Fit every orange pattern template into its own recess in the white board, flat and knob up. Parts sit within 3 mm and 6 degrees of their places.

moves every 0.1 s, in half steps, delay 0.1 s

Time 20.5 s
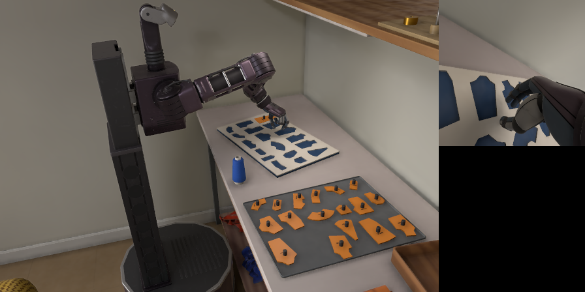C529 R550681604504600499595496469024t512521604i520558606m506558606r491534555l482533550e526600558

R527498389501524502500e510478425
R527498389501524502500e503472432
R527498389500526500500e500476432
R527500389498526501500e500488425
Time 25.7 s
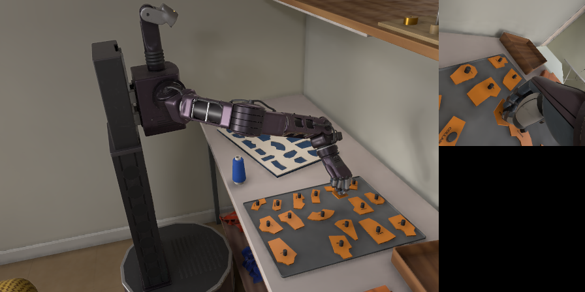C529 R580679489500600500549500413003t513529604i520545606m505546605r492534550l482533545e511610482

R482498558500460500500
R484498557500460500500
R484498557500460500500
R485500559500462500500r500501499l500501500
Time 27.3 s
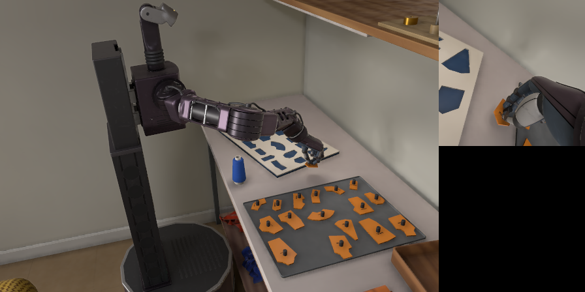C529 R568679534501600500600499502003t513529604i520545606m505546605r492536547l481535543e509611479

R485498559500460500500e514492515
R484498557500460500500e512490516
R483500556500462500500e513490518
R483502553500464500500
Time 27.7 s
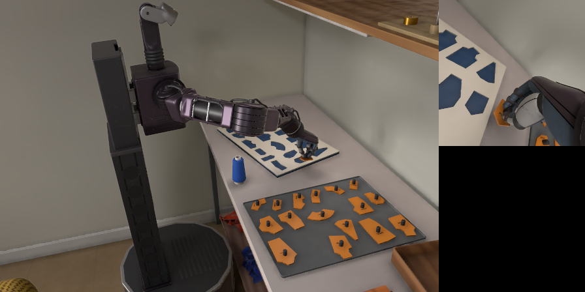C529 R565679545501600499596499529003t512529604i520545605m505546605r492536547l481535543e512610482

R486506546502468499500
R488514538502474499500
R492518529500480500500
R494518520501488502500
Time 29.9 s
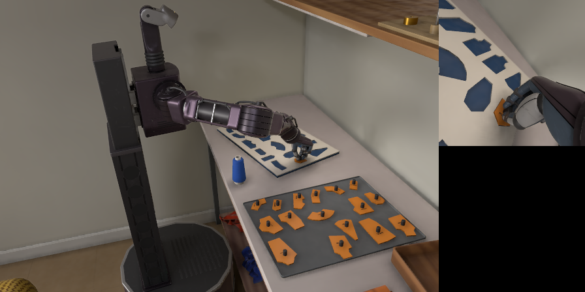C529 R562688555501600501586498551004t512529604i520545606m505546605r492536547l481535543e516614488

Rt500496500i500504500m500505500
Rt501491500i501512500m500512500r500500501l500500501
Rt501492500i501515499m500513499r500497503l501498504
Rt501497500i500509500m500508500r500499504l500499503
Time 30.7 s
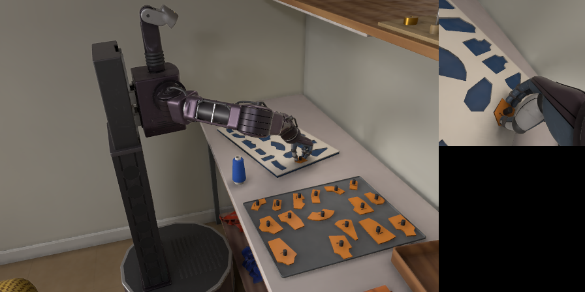C529 R562688555501600501586498551024t513521604i520558605m505558605r492534553l482533549e516614488

R498496501r500500502l500500501
R498494501
R498490501
R499478498
R497464492e486488481
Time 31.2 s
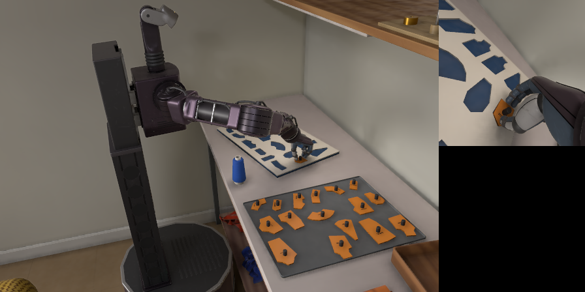C529 R562687555501600501586498551024t513521604i520558605m505558605r492534555l482533550e516613487

R500462477e476494473
R499474456
R500490432498502501500
R501494410
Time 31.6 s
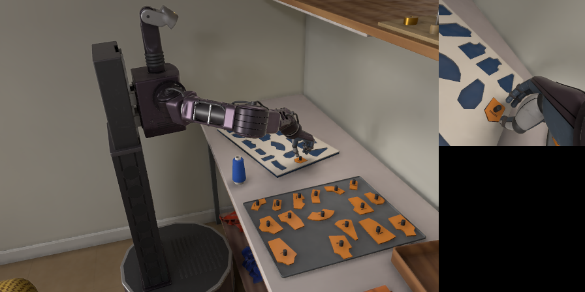C529 R563682550502600501586498551024t513521604i520558605m505558605r492534555l482533550e512613483

R502498397
R501500391
R501500388500502500500
R501500388
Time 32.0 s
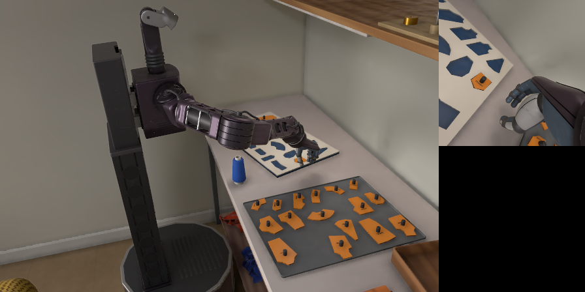C529 R563681531501600501587499550024t513521604i520558605m505558605r492534555l482533550e500615472

R501498388498502501500
R501498388e447510472
R501500388498502501500
R503500387
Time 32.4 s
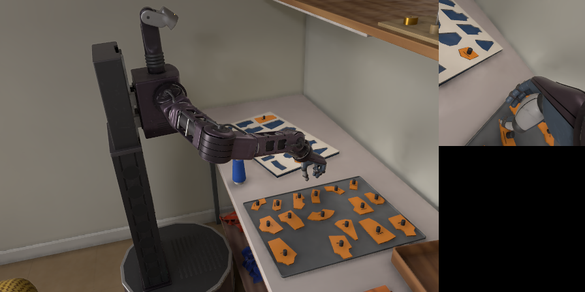C529 R563681509500600501587499549024t513521604i520558605m505558605r492534555l482533550e488618464

R502502390
R500500398
R500502413497502499500
R501504429
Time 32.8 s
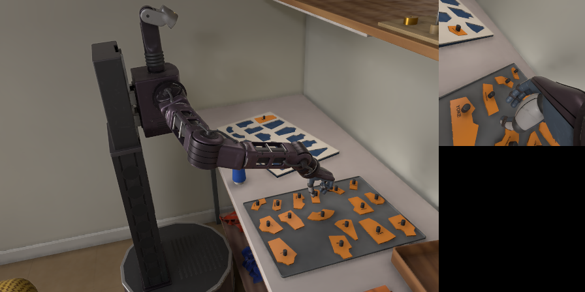C529 R564681487500600501588499548024t513521604i520558605m505558605r492534555l482533550e482620461

R502506450
R500506467498500501500
R501506483
hold
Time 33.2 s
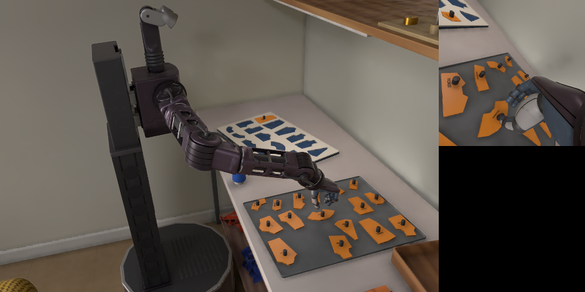C529 R564682475500600500588500547024t513521604i520558605m505558605r492534555l482533550e481620461

hold
hold
hold
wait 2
R499498506
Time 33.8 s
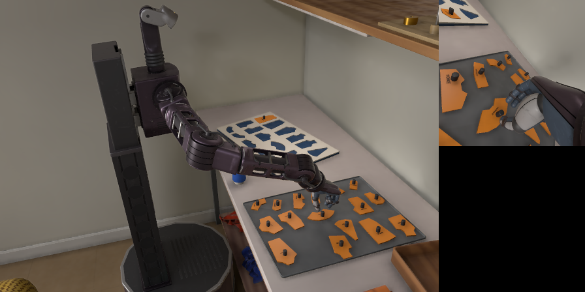C529 R564683475500600500588500547024t513521604i520558605m505558605r492534555l482533550e481620461

hold
hold
hold
R499514503e512488504
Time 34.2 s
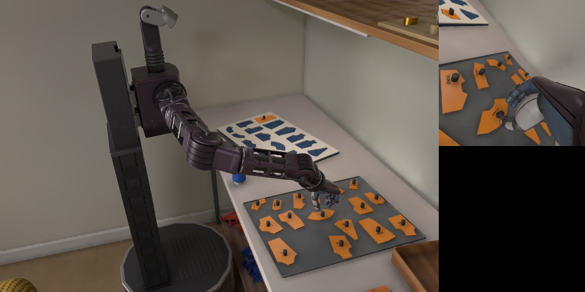C529 R564683475500600500588500547024t513521604i520558605m505558605r492534555l482533550e481620461

R498528501
R498532501
R498526501t500504500i500495500m500495500
R499514503
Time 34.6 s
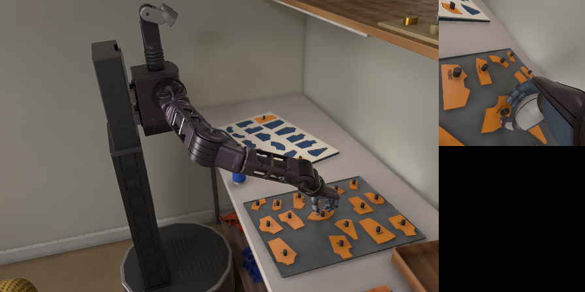C529 R564688475500600500588500547024t513521604i520558605m505558605r492534555l482533550e483618462

R499506503i500494500m500495500
R498502501t500503500i500494500m500495500
Rt500503500i500494500m500495500
R498500501t500503500i500494500m500495500
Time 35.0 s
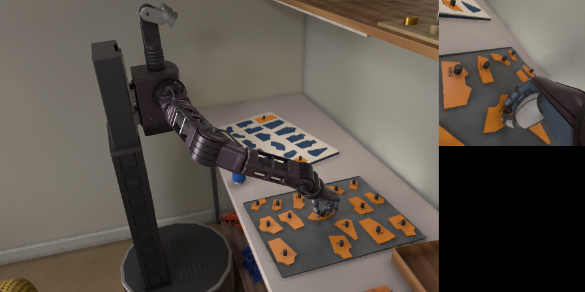C529 R564689475500600500588500547012t513526604i520551606m505551605r492534555l482533550e484618462

Rt500503500i500494500m500495500
Rt500504500i500494499m500495500
R499498503t500499500i500495499m500495500
Rt500504499i499498499m500499499
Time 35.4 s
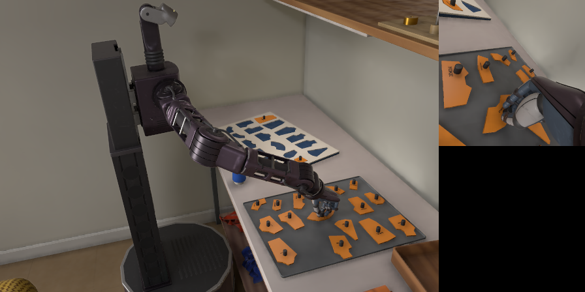C529 R564690475500600500588500547005t513528605i520545606m505546606r492534555l482533550e484618462

R499496503t501509497i499497499m500498498r500500498l500500498
R498488501t501511497l501500498
R499476503t501511497i499495498m500496498r500500497
R498462508500498500500t500509498l501501498
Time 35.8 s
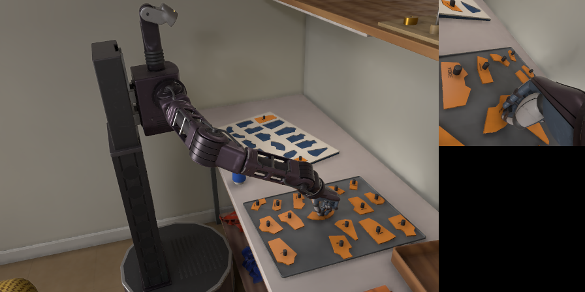C529 R564688475500600500588500547004t513529604i520545606m506547605r492534554l482533548e484618462

R496450517500494500500t500508498m499495498r500500498
R493454530500486500500r500500498l500500498
R492466547500478500500
R488482568500470500500t501509497r500500498l500500498
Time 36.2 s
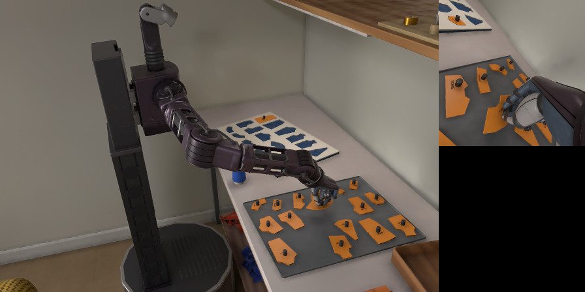C529 R564680479500600500585500552003t513529604i520544605m505546605r492534551l482533546e481618461

R488494583500464500500
R486498591500460500500r500500498l500501498
R485500594500458500500
R484498595500458500500
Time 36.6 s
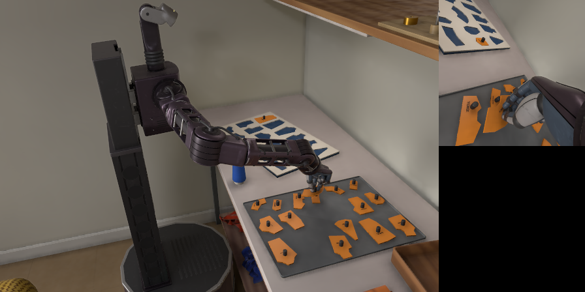C529 R561679494500600500570500572003t513529604i520544605m505546605r492534549l482534544e484617462

R484500595501458502500r500501499l500501499
R484498595501456502500
R485498594502456499500
R484500592502458499500
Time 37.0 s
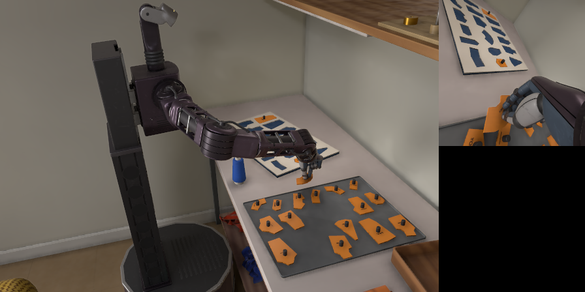C529 R558679513500600500546500589003t513529604i520544605m505546605r492534548l482535543e491616466

R484500595502458499500r499501499
R484498595500458500500e552490538
R485498594500458500500e556488545
R484498592500458500500
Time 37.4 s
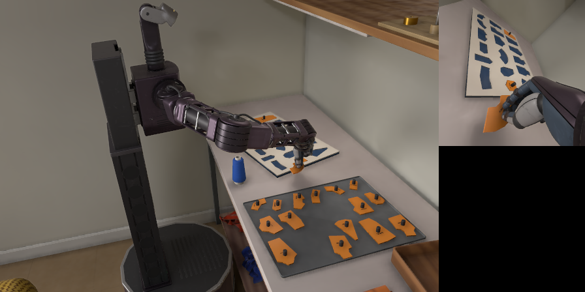C529 R556679531501600500519500598003t513529604i520544605m505546605r491535547l482535543e500615472

R483500593500458500500
R483498593500458500500
R485498594501458502500
R485498594501458502500e555502569
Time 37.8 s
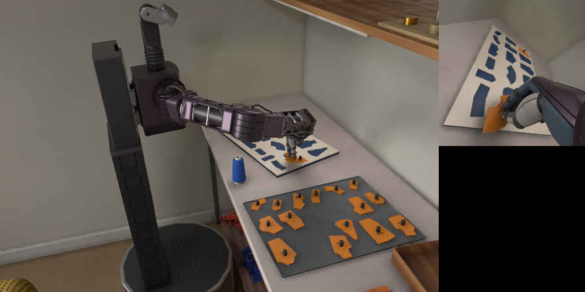C529 R552679551500600500486500599003t513529604i520544605m505546605r491535547l482535543e514614485

R484500592502458499500e553502573
R484498592502458499500e548504576
R483500593502458499500e543504580
R484502588500460500500
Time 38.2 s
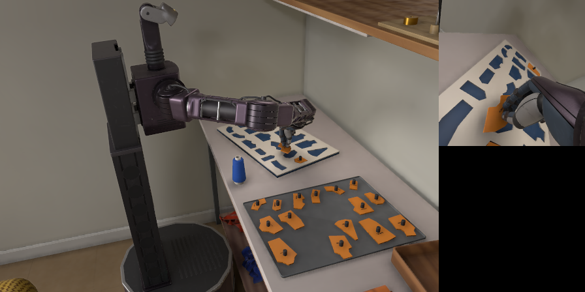C529 R550679567500600501462499592003t513529604i520544605m505546605r491535547l482535543e522614496

R484504581500464500500
R487510567500470500500
R491516553502476499500
R492518536502484499500
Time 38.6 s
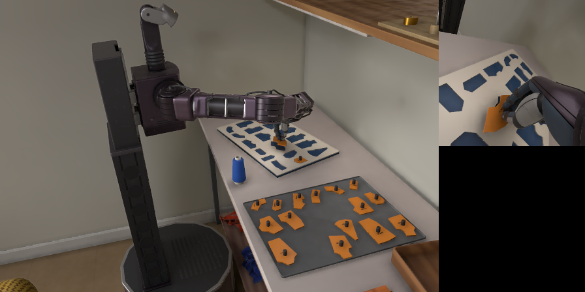C529 R548680582499600501441499581003t513529604i520544605m505546605r491535547l482535543e528616511

R495516522500490500500
R496510509
R498502504
hold
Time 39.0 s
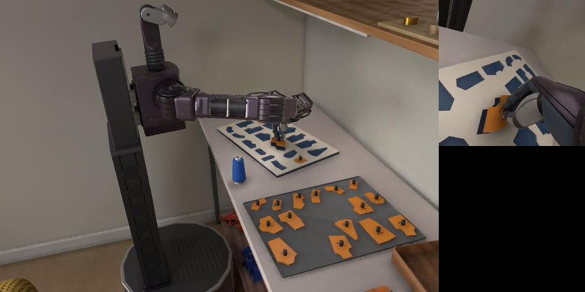C529 R547683586499600501436499577003t513529604i520544605m505546605r491535547l482535543e530619517

R498498501
hold
R498504501
R496512500499496503500
R496518500
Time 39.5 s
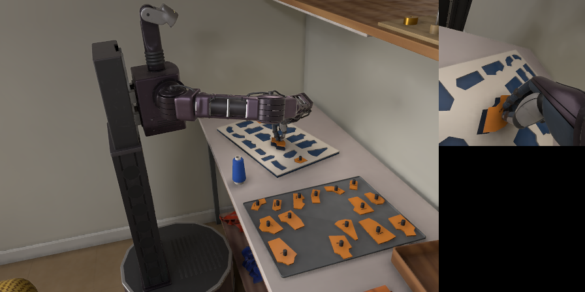C529 R547684586499600501436498577003t513529604i520544605m505546605r491535547l482535543e530620518

R497518499499496503500
R498514501
R498512501
R498508501e500496504
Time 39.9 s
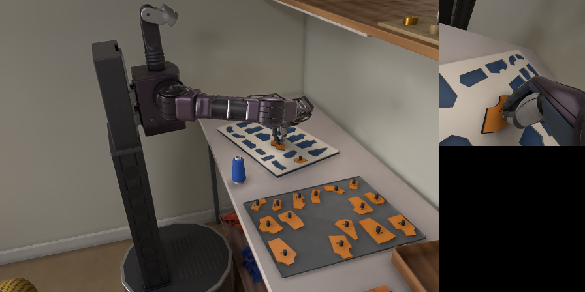C529 R547687586497600501434498575003t513529604i520544605m505546605r491535547l482535543e530622519

Re500498500
hold
hold
hold
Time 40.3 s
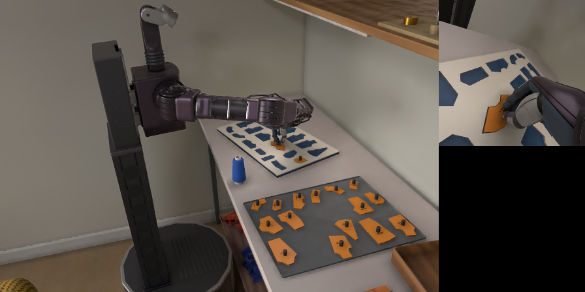C529 R547688586497600501434498575003t513529604i520544605m505546605r491535547l482535543e530622519

hold
hold
R497500499
hold
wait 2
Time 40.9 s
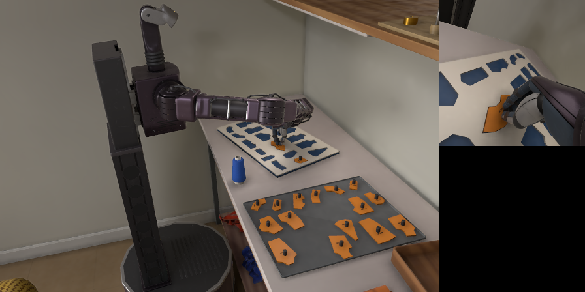C529 R547688586497600501434498575003t513529604i520544605m505546605r491535547l482535543e530622519

Rt500504499i499498499m500497499
Rt500501500i500499500m500499500
Rt500498500i500502500m500502500
Rt500496500i500504500m500504500
Rt500490500i500512500m500512500r500500501l500500501
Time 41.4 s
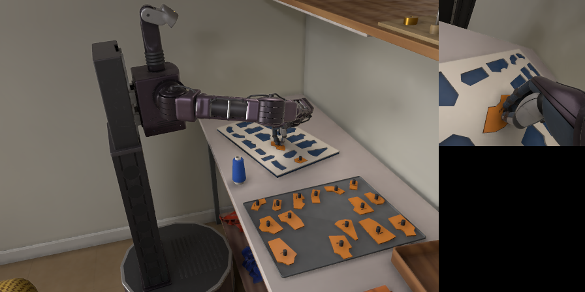C529 R547688586497600501434498575005t513528605i520545606m505547606r491535547l482535543e530622519

Ri500513500m500511500l500499503
Rt500496500i500509500m500507500r500499505
Rr500499504l501498504
Rt500502500l500499503
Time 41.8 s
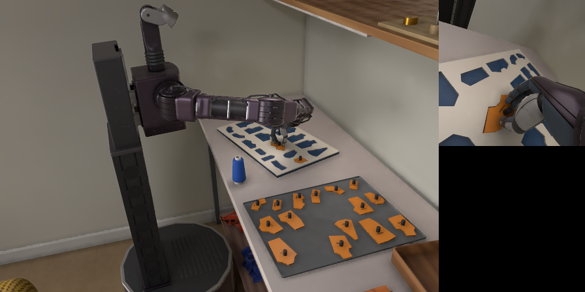C529 R547688586497600501434498575025t513519605i520557606m505558606r491535549l482534545e530622519

Rr500500502l500500502
Rr500500502l500500501
Rl501500501
Rr500500502
R497496499l500500501
R497494499l500500501
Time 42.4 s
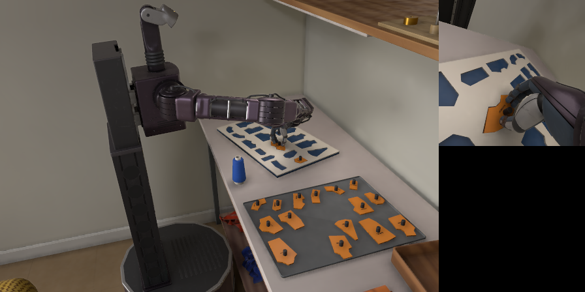C529 R547688586497600501434498575024t513521605i520558606m505558606r491534554l482533549e530622519

R498488501r500500501
R497478499500502500500
R496464493500504500500
R494462475500508500500
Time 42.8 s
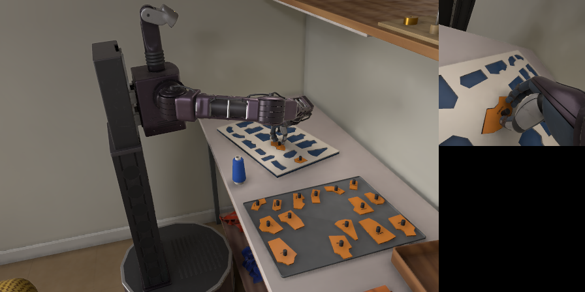C529 R547685585497600501435498576024t513521605i520558606m505558606r491534555l482533550e530621518

R489474452500516500500
R488490427500524500500e474478417
R484498406499532498500e461480399
R481498394499536498500e446486387
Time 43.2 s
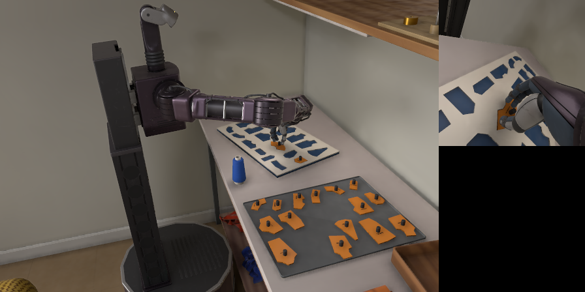C529 R545681574498600501445498583024t513521605i520558606m505558606r491534555l482533550e527617507

R480500388500538500500
R480500385500538500500
R480500385499538498500
R481498387497538499500e412498409
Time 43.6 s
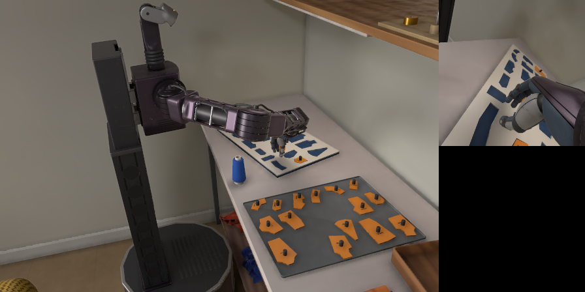C529 R542681552499600502468498595024t513521605i520558606m505558606r491534555l482533550e514616485

R481498387498538501500e410502420
R480498385498538501500e401506428
R480500385500538500500
R482500384497540499500
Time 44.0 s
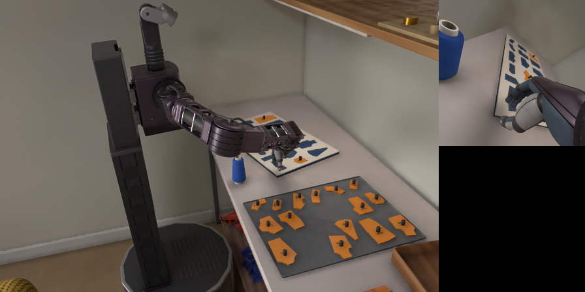C529 R538681529499600501494499600024t513521605i520558606m505558606r491534555l482533550e496616469

R481500387497538499500
R482500391497536499500
R482500396498536501500e415516477
R485504408498530501500e431514484
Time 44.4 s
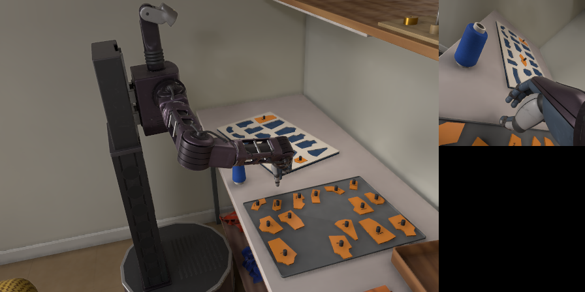C529 R534681504500600501523499597024t513521605i520558606m505558606r491534555l482533550e472619458

R489506426498526501500e447514491
R493508448498518501500
R496506467499512498500
R497506483499506498500
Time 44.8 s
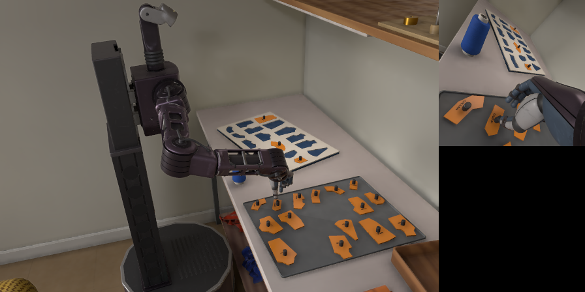C529 R532682493500600500536500593024t513521605i520558606m505558606r491534555l482533550e465621457

hold
hold
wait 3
R502498503
hold
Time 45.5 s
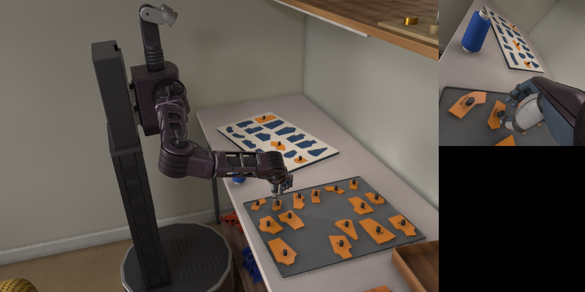C529 R532683491500600500537500593024t513521605i520558606m505558606r491534555l482533550e463621457

hold
R501500502
hold
hold
R499514503
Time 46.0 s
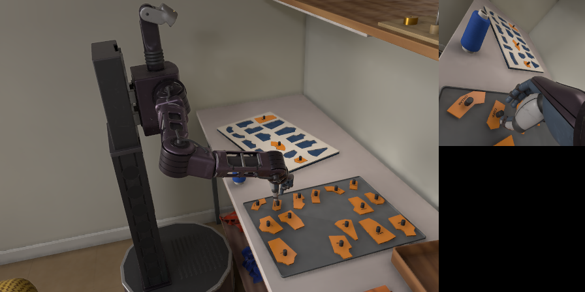C529 R532683491500600500537500593024t513521605i520558606m505558606r491534555l482533550e464621457

R499528503
R500532500
R500526500t500505500i500494500m501494500
R499516503498500501500
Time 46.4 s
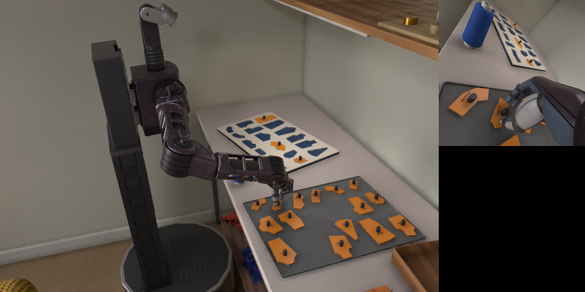C529 R533688491500600500537500593024t513521605i520558606m505558606r491534555l482533550e465621457

R499508503t500505500i500494500m500494500
R499502503t500505500i500494500m500494500
Rt500505500i500494500m500494500
R499500503t500505500i500493500m500494500
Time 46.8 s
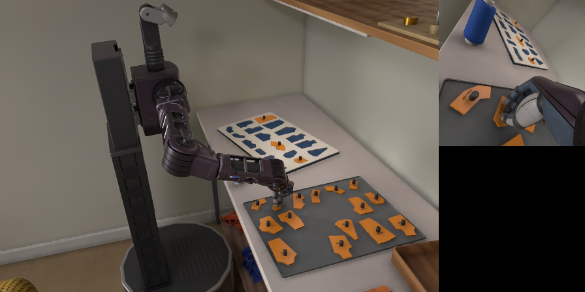C529 R532689491500600499537501593010t513527605i520550606m505550606r491534555l482533550e466621457

Rt500505500i500493500m500494500
Rt500504499i499498499m500498499
Rt500508497i498497498m499496497r500500498l501500499
Rt501511496l501500498
